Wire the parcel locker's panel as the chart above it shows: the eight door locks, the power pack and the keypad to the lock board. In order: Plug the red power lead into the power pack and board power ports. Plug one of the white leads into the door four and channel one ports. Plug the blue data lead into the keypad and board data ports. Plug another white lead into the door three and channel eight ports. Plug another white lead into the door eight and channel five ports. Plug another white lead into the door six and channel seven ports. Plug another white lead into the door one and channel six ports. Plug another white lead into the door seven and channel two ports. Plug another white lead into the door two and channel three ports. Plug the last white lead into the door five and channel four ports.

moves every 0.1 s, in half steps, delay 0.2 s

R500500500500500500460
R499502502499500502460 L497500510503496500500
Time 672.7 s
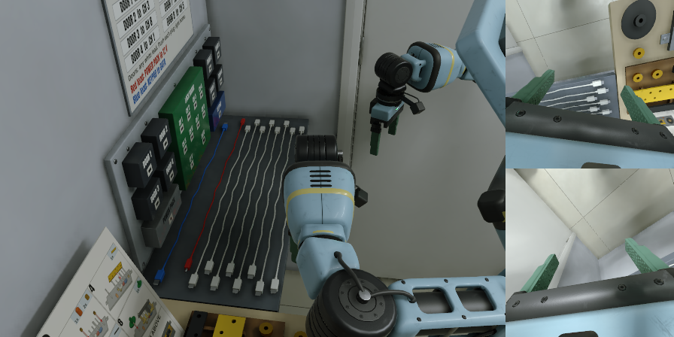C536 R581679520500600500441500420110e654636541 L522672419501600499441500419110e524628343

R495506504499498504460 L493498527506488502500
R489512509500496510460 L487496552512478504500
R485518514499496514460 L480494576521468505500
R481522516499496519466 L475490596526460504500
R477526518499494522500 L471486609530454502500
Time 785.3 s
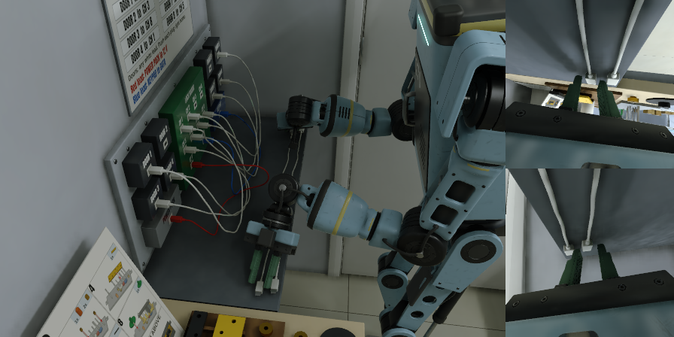C536 R522703582496570571400501493027e602674541 L493704420469571437590501457027e580674424

R506516499496500499500 L499500502
R506516499496500499474 L499500502500500500473
hold
L499498502
hold
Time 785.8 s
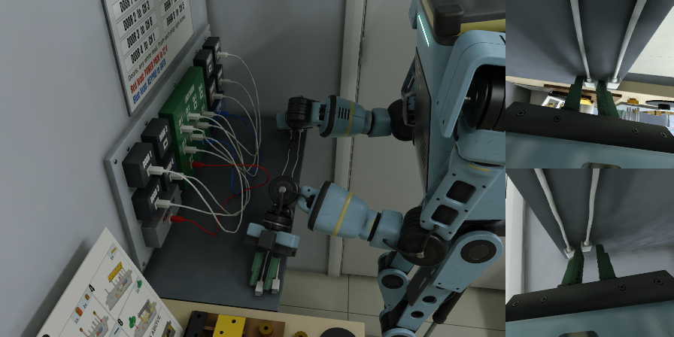C536 R522703582496570571400501493016e601674541 L494705420470571437590500457016e580674424

R502506501497500500500 L499494502500502500500
R501498498497498500500 L498488503
R496484492497492500500 L495476506497508500500
R489466485500484500500 L493460510497516500500
R485452477502476501500 L491450513497522500500
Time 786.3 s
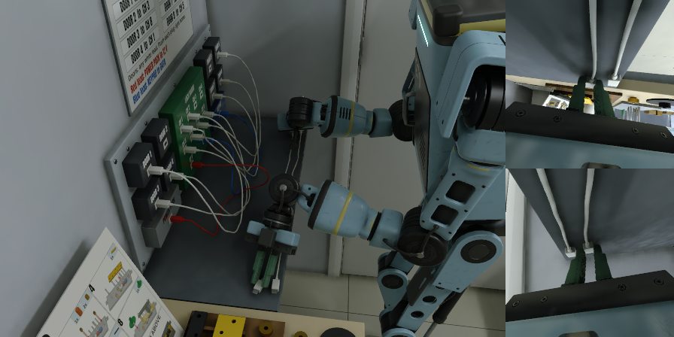C536 R522703582494571570400501491015e602674541 L493703421469571437590500456015e580674424

R479448470500470500500e507500515 L487444515496528502500
R475446467500466500500e502500518 L483438517495534504500
R472444463500464500500e498498516 L482436519495536504500
R470442456500464500500 L481434523495536504500
R469438451500464500500 L482428529498536503500e482496477
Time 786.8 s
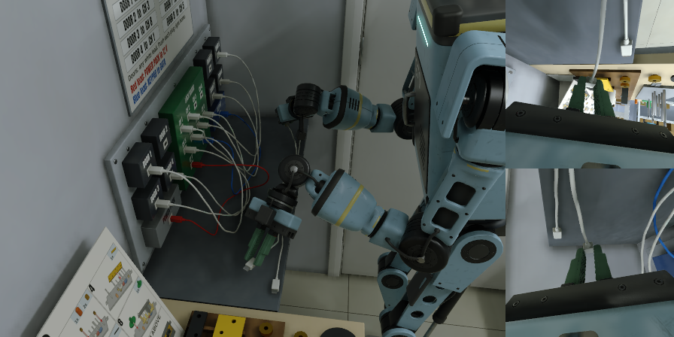C536 R517690574476571566406500465015e604675544 L490688425452568445575500434015e580674420

R468438442500464500500 L483426534498536503500e474496481
R465432435500464500500 L482420539498536503500e469494492
R464430430500464500500 L484420543498536503500e463492500
R465428428500466500500 L484418546499534504500e458488504
R465430428500466500500 L483418547500536503500e453484508
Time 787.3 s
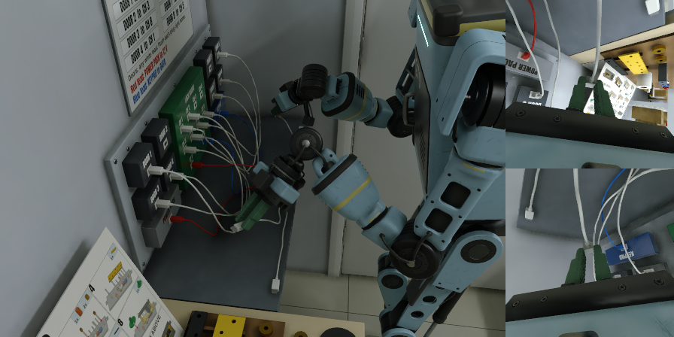C536 R508672559454571554424500436015e598673545 L485667434433565463548500412015e574673415

R464428427500464500500 L483416547500536503500e449480510
R465432425500464500500 L486422547499536502500
R465438428500464500500 L487432549499536502500
R464448427498464499500 L485444551500536500500
R462462426498462499500 L486460554501536498500
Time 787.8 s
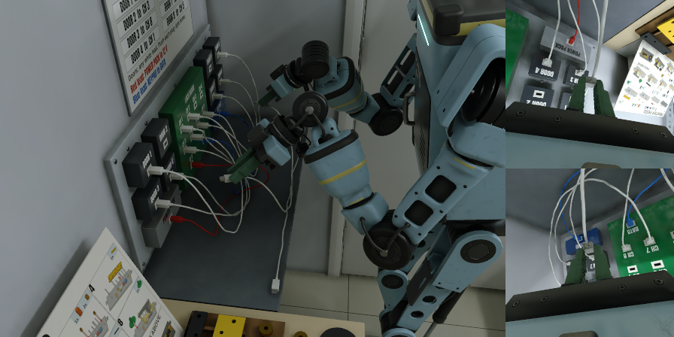C536 R498653539439571536449500414015e584669541 L481645447423563488516500401015e561669417

R457476432500466500500 L480476552501534496500
R448484445500472500500 L469486549500528493500
R435492468498480499500 L452494542500520493500
R419498489498488499500 L432500533500514490500
R416502504500494500500e457470508 L422504523500508490500
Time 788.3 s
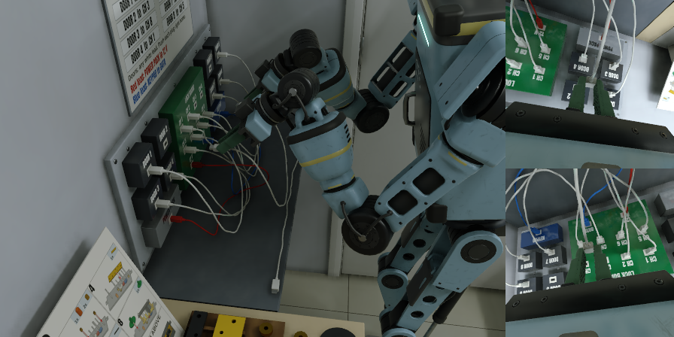C536 R486644521432571516477501403015e572663536 L475637461425565511486500401015e551663422

R420502512 L425502515499502492500
R439502513 L441502510
R461500509 L462500505
R481500506499500502500 L479502502500500500500
R493500503
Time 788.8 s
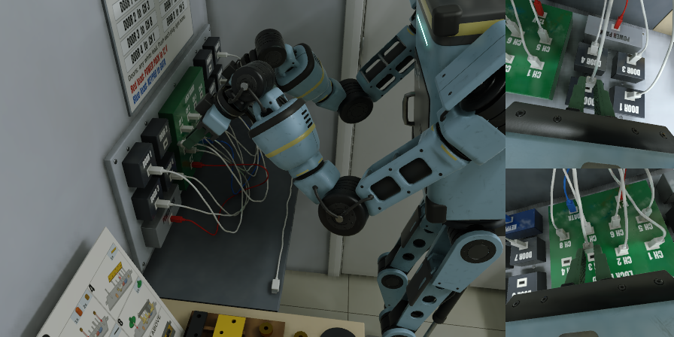C536 R466645522432572513481500402015e560654536 L457638466431571514481500402015e539654427

hold
hold
hold
hold
hold
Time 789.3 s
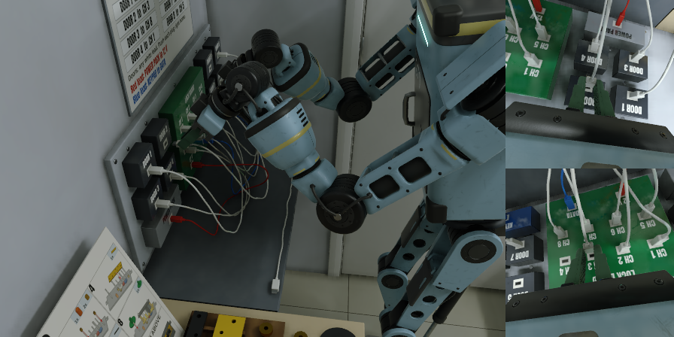C536 R465645523431572513481500402015e559654537 L455638467431571514481500402015e538653427

hold
R497500500
R487496501500498503500 L489502502
R477492501501498506500 L479502505
R478494504501498506500 L479502505
R480498503 L482502504
R483500503 L483500503
R479500505 L482500504
